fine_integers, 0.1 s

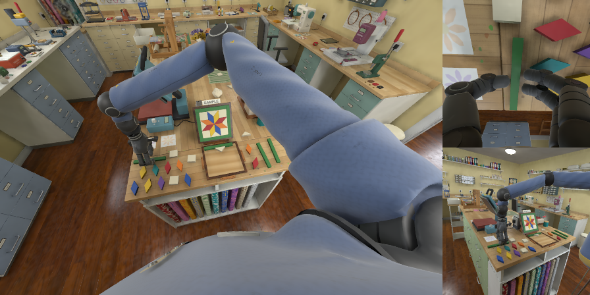R 650 265 29, 0 1 -100, -100 4 0, 22, tips 0 -23 158, 15 22 161, -15 21 160. Base. Head -12 52. Camera 130 -17 712, 59 -13 -80, -22 -98 0
65006,26527,2861,-21697,22642,61,2220,0,-2312,15846,1517,2192,16061,-1517,2123,16026,0,0,0,-2174,9162

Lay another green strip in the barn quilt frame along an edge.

65091,26651,1742,-21649,22593,55,2203,0,-2303,15826,1517,2152,16050,-1517,2082,16015,-7,-7,0,-2168,9162
